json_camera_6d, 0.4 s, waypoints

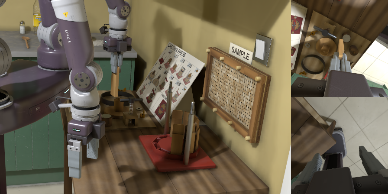R -152 163 971, -7 94 32, -26 30 -92, 94. L -111 -106 1479, -8 94 35, -85 12 -52, 7. Base. Camera 624, 7 -94 -33
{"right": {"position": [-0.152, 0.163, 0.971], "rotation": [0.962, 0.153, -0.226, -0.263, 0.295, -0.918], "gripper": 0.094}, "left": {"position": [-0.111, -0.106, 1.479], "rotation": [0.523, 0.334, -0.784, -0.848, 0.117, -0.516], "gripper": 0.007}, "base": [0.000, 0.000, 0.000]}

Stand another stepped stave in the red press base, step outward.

{"right": {"position": [-0.152, 0.163, 0.972], "rotation": [0.962, 0.153, -0.226, -0.263, 0.296, -0.918], "gripper": 0.094}, "left": {"position": [-0.057, -0.023, 1.349], "rotation": [0.591, 0.310, -0.745, -0.804, 0.143, -0.578], "gripper": 0.000}, "base": [0.000, 0.000, -0.001]}
